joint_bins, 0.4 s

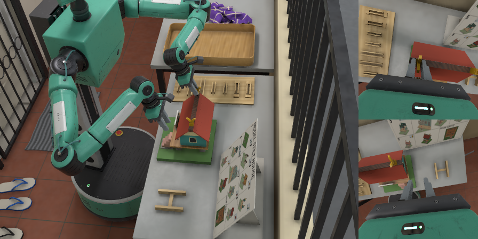R joints 66 60 -52 126 -106 98 47, 523 -281 315, 33 6 -94, 19 -98 1, 30. L joints 84 18 -86 110 -118 98 100, 549 -3 246, 38 7 -92, 19 -98 0, 15. Torso joints 659. Base. Camera 1069 -1310 1595, -29 61 -74, 94 34 -8

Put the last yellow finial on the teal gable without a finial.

128 128 128 128 128 128 128 70 125 128 125 128 124 125 128 0 128 128 128 128
